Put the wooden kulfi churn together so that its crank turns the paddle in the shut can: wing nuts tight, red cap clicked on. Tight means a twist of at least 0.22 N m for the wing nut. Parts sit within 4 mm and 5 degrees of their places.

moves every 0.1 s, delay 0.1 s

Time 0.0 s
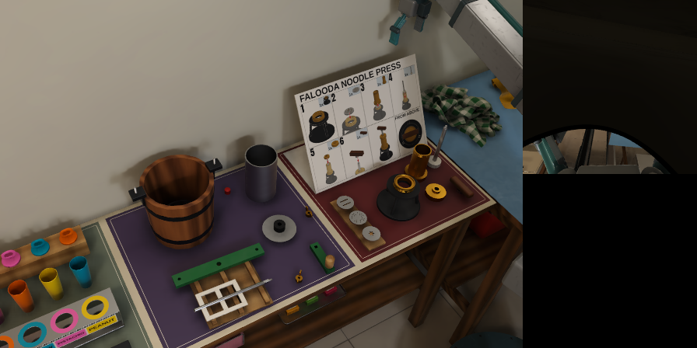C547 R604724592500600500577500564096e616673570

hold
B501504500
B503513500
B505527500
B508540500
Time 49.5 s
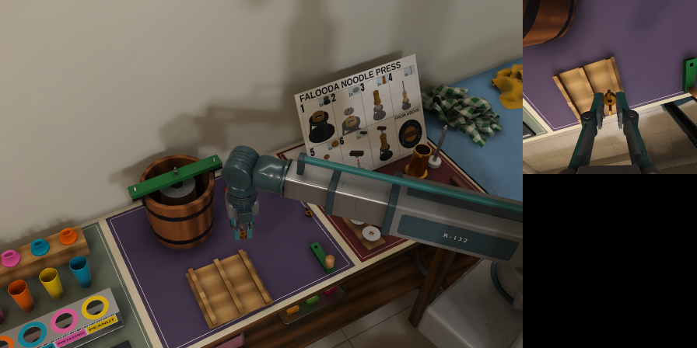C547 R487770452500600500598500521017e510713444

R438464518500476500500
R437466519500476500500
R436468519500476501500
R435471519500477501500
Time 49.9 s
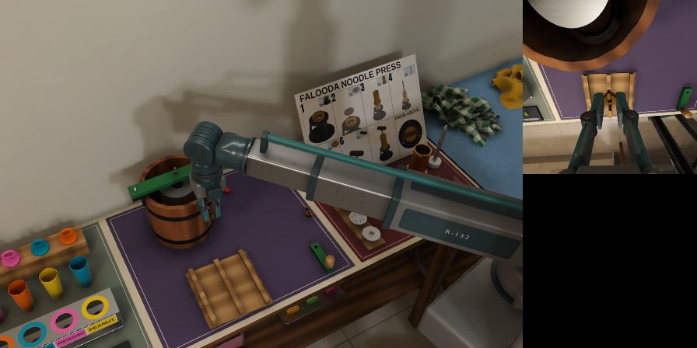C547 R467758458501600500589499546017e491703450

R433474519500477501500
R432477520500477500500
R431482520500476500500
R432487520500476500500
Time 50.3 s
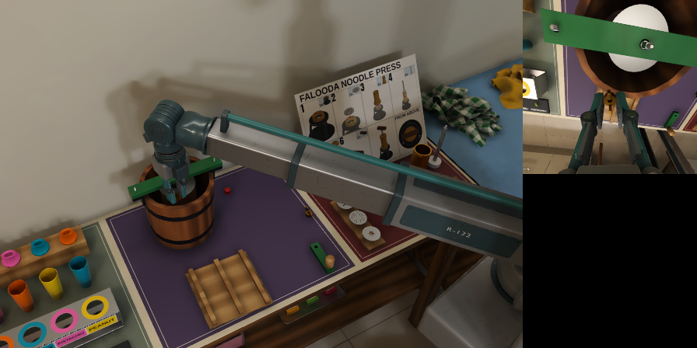C547 R447749465500600500574500567017e470695457

R439491518500479500500
R450495515500483501500
R468497510
R483499505500494501500
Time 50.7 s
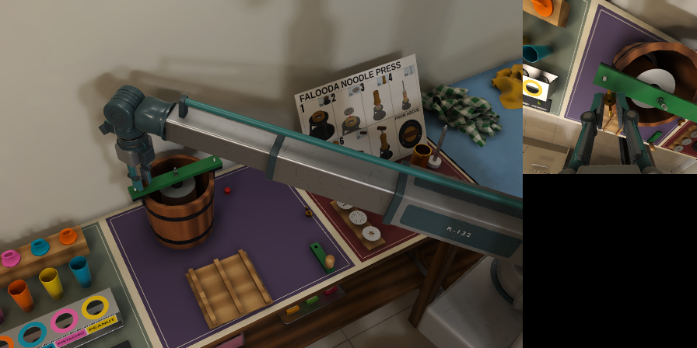C547 R427746471501600500557500582017e450692463

hold
hold
R500500500
hold
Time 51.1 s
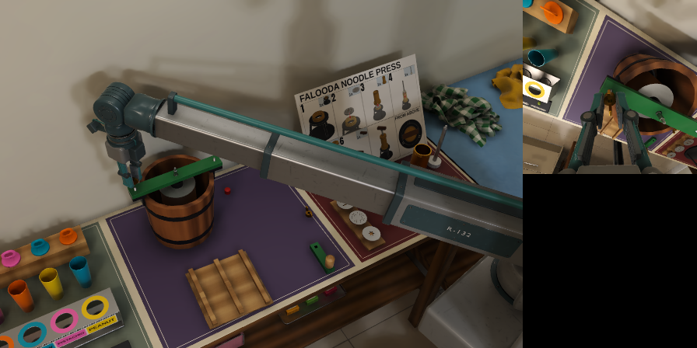C547 R423746472500600500552500585017e446692465

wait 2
R501505500
R502510500
R502515500
R501515500501502500500
R500512500500509500500
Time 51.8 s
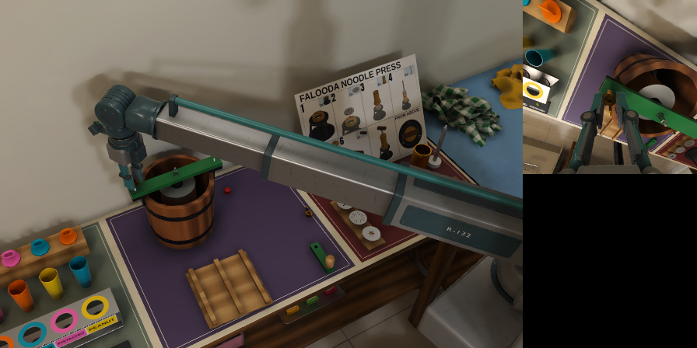C547 R423748472500600500552500585017e447694465

R500507500500516500500
R500503500500523500500
R500501500500526500500
R500501500500527500500
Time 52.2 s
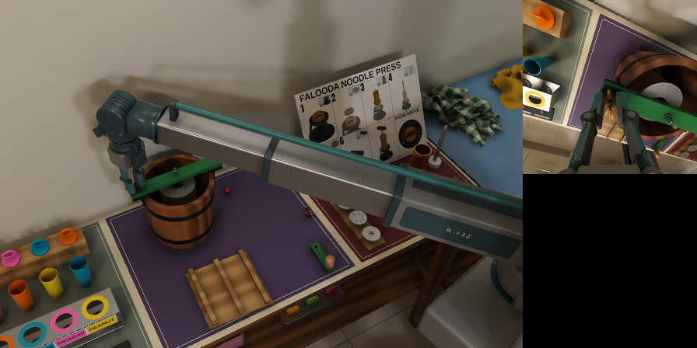C547 R423751472500600500563500578017e447696464

R500501500500527500500
R500501500500527500500
R500501500500526500500
R500501500500519500500
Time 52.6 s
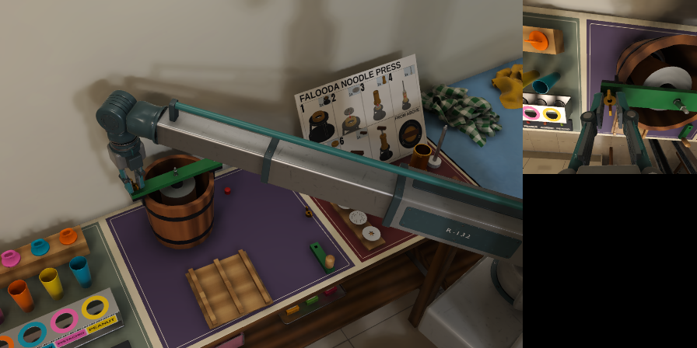C547 R423751472500600500583500556017e447696464

hold
R500501501500505500500
hold
hold
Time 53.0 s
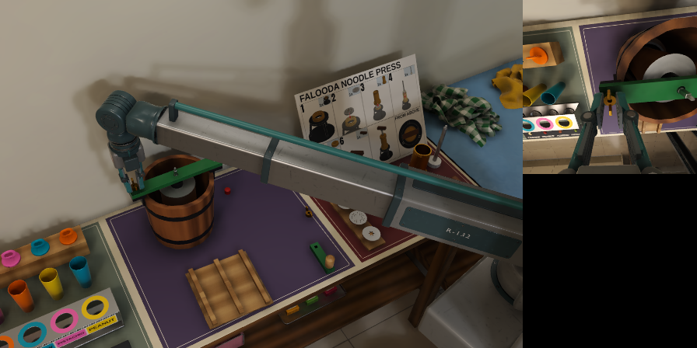C547 R423751472500600500591500542017e447696464

hold
R500501500500500500511
hold
hold
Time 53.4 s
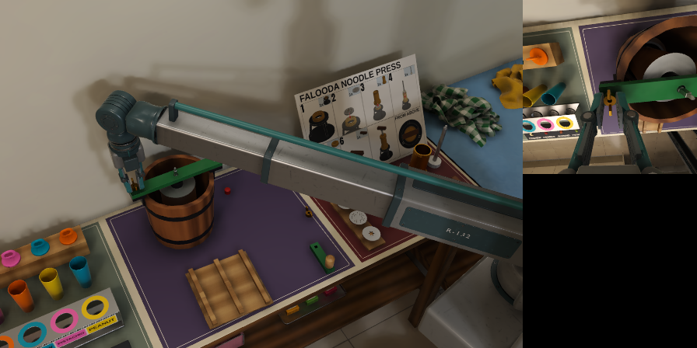C547 R423751472500600500591500541020e447696464

hold
R500499500
R500495500
R499491500
R499486500
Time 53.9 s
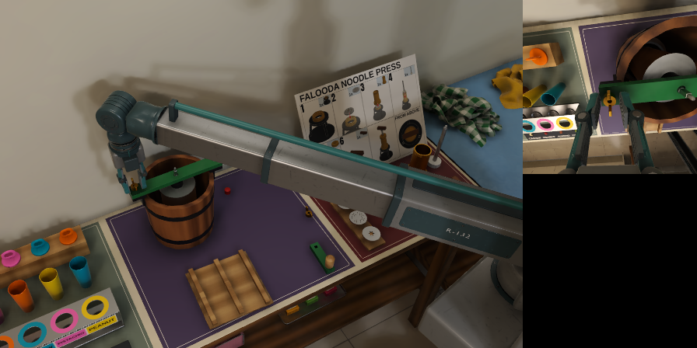C547 R423751472500600500591500541028e447696464

R501484501500500500472
R507487504
R514492507
R517498508
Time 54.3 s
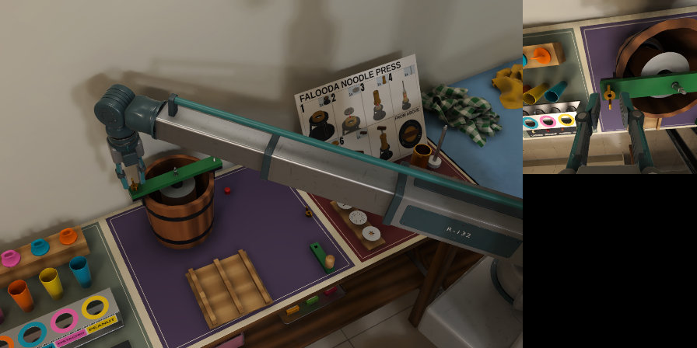C547 R423746473500600500591500541028e447692465

R516504507
R512508502
R508511495500499500500
R502509484500496500500
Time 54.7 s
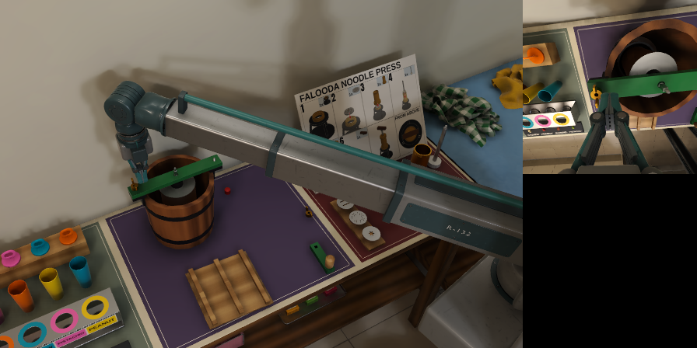C547 R428747474500600500591500541000e452692466

R496506476500493500500
R486503474500491500500
R476501478500489500500
R468500489500488500500
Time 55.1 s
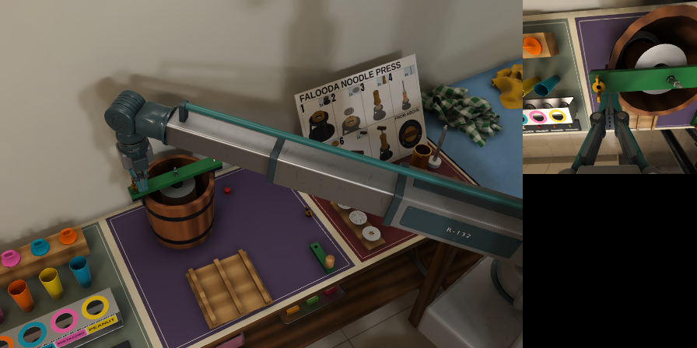C547 R428749469500600501589500546000e452694461

R465500502500488500500
R472501518500488500500
R482501529500489500500
R497501535500489500500
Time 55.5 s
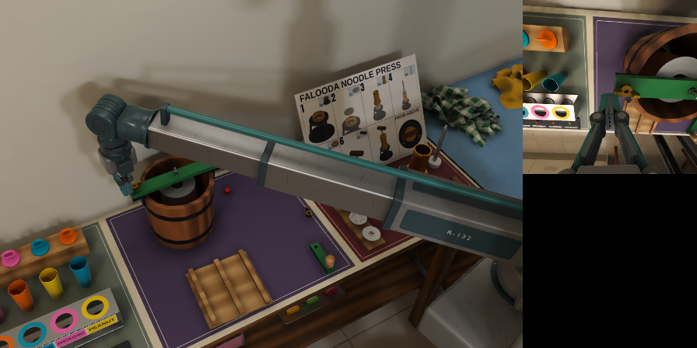C547 R418749468500600500582500557000e442694460

R511500533500489500500
R525499524500488500500
R533499513500488500500
R535500497500488500500
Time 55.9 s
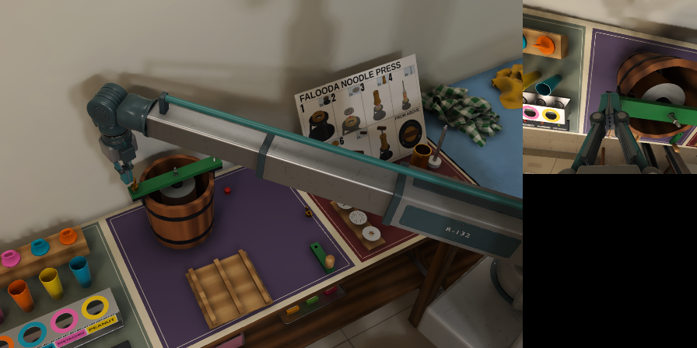C547 R419749477500600500574500567000e443695469

R530500483500488500500
R519500471500488500500
R506500465500488500500
R490500467500489500500
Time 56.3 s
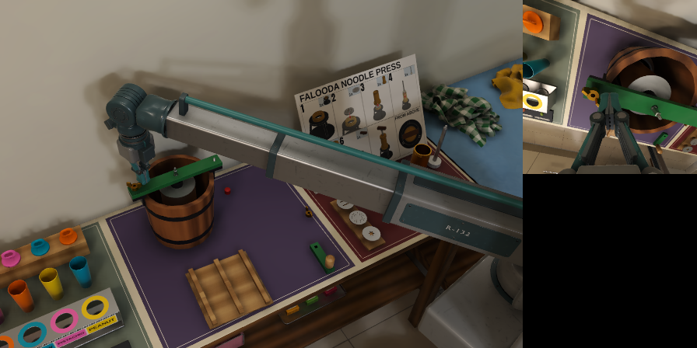C547 R429749475500600500565500576000e453695466

R477501474500489499500
R468501486500489500500
R465501501500488500500
R470501517500488500500
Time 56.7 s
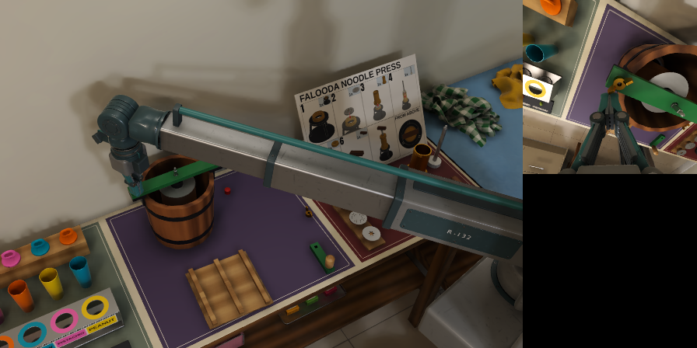C547 R424749466500600500555499583000e448695458

R478500527500488500500
R493500533500488500500
R508500534500489500500
R522500527500489500500
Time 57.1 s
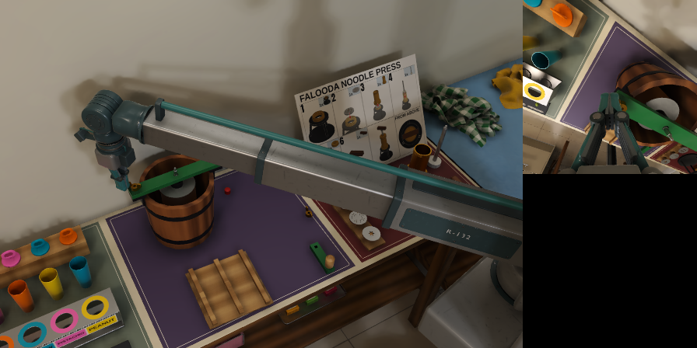C547 R417749472500600500544500590000e440695464

R531500516500489500500
R534500499500488500500
R532500485500488500500
R523500473500488500500
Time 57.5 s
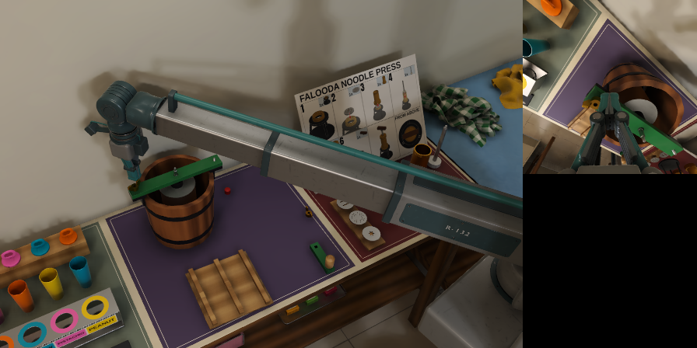C547 R424749478500600500532500595000e448695470

R509500466500488500500
R493500467500488500500
R480500471500488500500
R470500484500489500500
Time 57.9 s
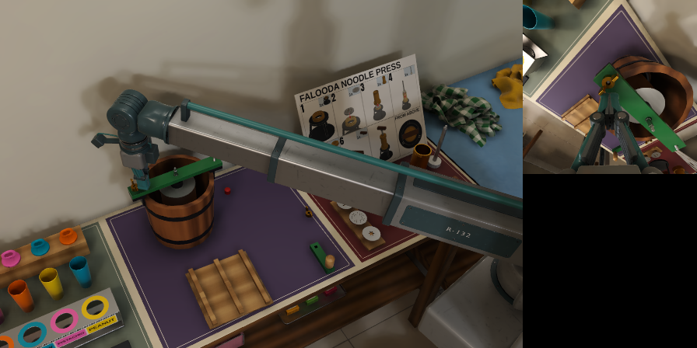C547 R429749470500600500520500598000e453695462

R465501498500489500500
R468501513499489500500
R475500525499488500500
R491500533500488500500
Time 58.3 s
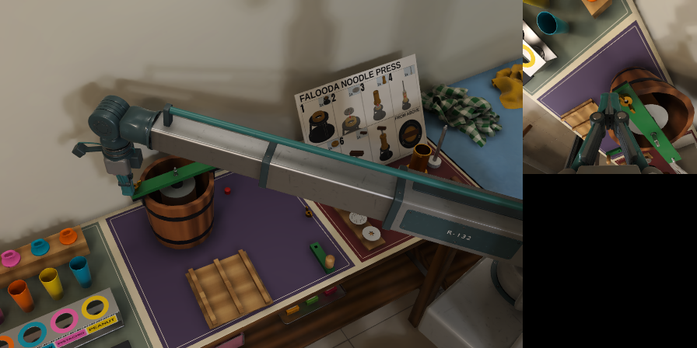C547 R419749467500600500508500600000e443695459

R505500535500488500500
R519500530500489500500
R530500518500489500500
R534500503500488500500
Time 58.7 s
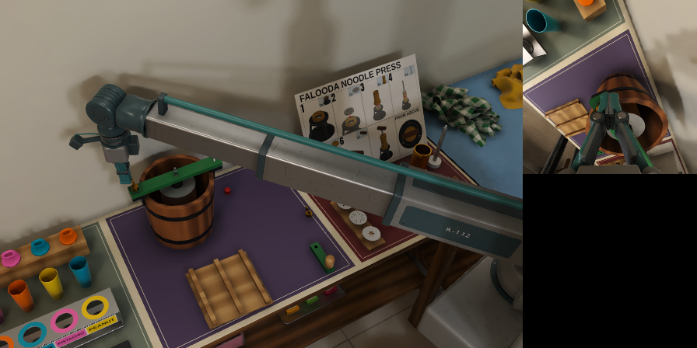C547 R418749477500600500495500600000e442695469

R534500489501488500500
R524500476500488500500
R512500467500489500500
R496500465500489500500
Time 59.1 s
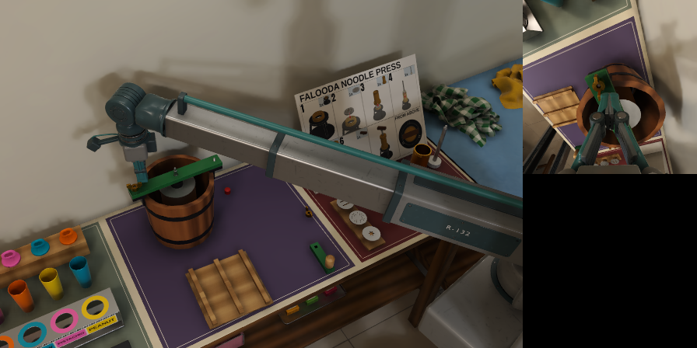C547 R428749476500600500482500598000e452695467

R483500469500488500500
R471500481500488500500
R465501495500488500500
R467500511500488500500
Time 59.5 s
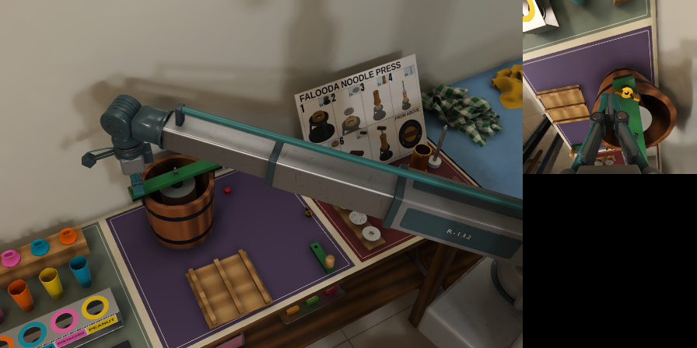C547 R426749466500600500470500595000e449695459

R474500523500489500500
R488500532500489500500
R501500535500489500500
R517501529500488500500
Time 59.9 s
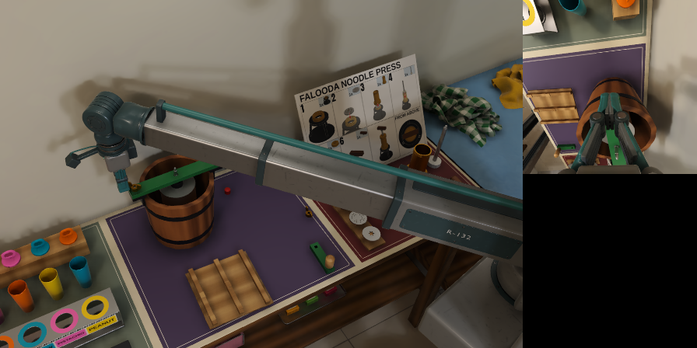C547 R417749471500600500458500591000e440695463

R526499519500489500500
R524494510500492500500
R516489504500495500536
R506487496
